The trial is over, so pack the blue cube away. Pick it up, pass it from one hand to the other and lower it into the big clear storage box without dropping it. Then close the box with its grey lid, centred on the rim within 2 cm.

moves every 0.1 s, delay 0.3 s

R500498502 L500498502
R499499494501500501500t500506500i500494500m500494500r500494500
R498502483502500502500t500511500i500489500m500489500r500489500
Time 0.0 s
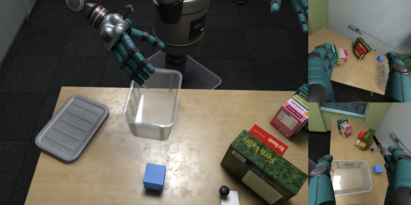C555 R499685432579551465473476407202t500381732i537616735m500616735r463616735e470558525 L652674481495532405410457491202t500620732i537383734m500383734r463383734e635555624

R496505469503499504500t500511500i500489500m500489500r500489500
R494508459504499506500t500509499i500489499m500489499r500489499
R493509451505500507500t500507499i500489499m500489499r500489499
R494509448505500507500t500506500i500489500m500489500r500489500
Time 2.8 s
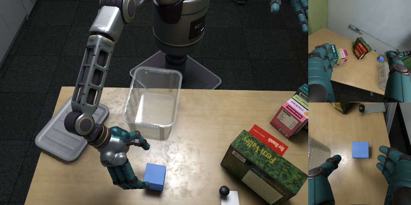C555 R486756349554584492484501401140t500414732i537582734m500582734r463582734e468642456 L651674480495532405410457490202t500620732i537383734m500383734r463383734e634555625

hold
R500496503
hold
hold
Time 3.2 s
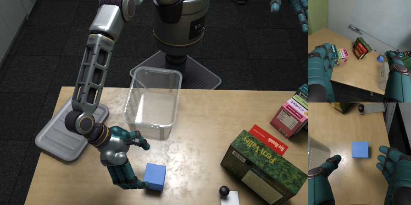C555 R486756349554584491483500401140t500414732i537582734m500582734r463582734e468641456 L651674480495532405410457491202t500620732i537383734m500383734r463383734e635555625

hold
hold
R504506500t500507500i500495500m500495500r500495500
R509515499t500513500i500489500m500489500r500489500
R514525498t500513500i500488500m500488500r500488500
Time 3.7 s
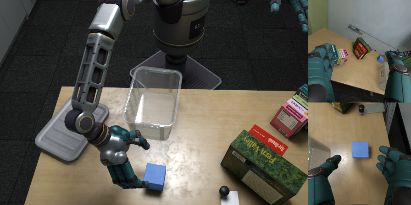C555 R486756349554584491483500401140t500414732i537582734m500582734r463582734e468640456 L651674481495532405410457491202t500620732i537383734m500383734r463383734e635555625

R516530496499501500500t500508500i500488500m500488500r500488500
R517530496t500504500i500488500m500488500r500488500
R515528496t500504500i500488500m500488500r500488500
R513524497t500506500i500488500m500488500r500488500
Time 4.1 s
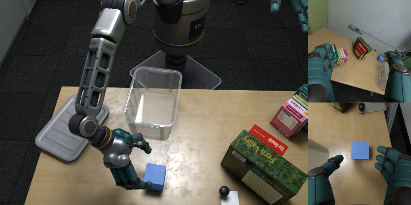C555 R489762348554584492484501401120t500425732i537573734m500573734r463573734e470645455 L651674481495532405410457490202t500620732i537383734m500383734r463383734e635555625

R511520498t500510500i500488500m500488500r500488500
R509515499t500512500i500490500m500490500r500490500
R507511499t500512500i500495500m500495500r500495500
R504505500t500505500i500497500m500497500r500497500
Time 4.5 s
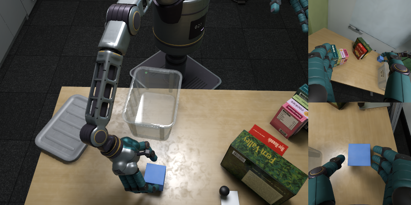C555 R496775346554584492484501401101t500430732i537559734m500559734r463559734e473655452 L651674480495532405410458490202t500620732i537383734m500383734r463383734e634555625

Rt500508499i500496499m500496499r500496499
Rt500518497i500490498m500490498r500490498
Rt500527494i500486497m500486497r500486497
Rt500526495
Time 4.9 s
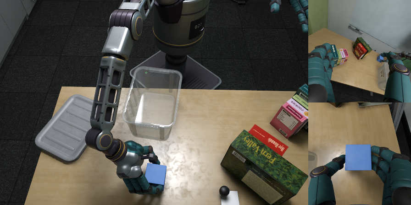C555 R499780345554584491483500401084t500438732i537551735m500551735r463551735e474659452 L651674481495532405410457490202t500620732i537383734m500383734r463383734e634555625

Rt500527495i500484498m500485498r500485498
hold
hold
hold
